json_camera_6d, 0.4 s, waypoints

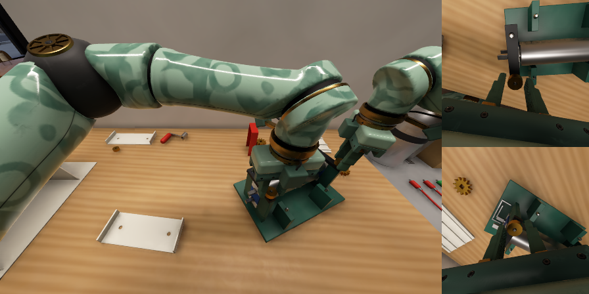R 323 36 393, 0 74 68, -39 62 -68, 33. L 113 97 328, 0 74 67, 99 -7 8, 33. Base. Head 1 42. Camera 448, 0 -74 -67
{"right": {"position": [0.323, 0.036, 0.393], "rotation": [0.921, 0.262, -0.290, -0.391, 0.623, -0.677], "gripper": 0.033}, "left": {"position": [0.113, 0.097, 0.328], "rotation": [-0.108, -0.666, 0.738, 0.994, -0.070, 0.082], "gripper": 0.033}, "base": [0.000, 0.000, 0.000], "head": [0.012, 0.737]}

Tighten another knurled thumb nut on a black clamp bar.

{"right": {"position": [0.323, 0.037, 0.393], "rotation": [0.837, -0.375, 0.398, 0.547, 0.569, -0.614], "gripper": 0.033}, "left": {"position": [0.112, 0.097, 0.328], "rotation": [-0.886, -0.310, 0.344, 0.463, -0.590, 0.661], "gripper": 0.033}, "base": [0.000, 0.000, 0.000], "head": [0.011, 0.737]}
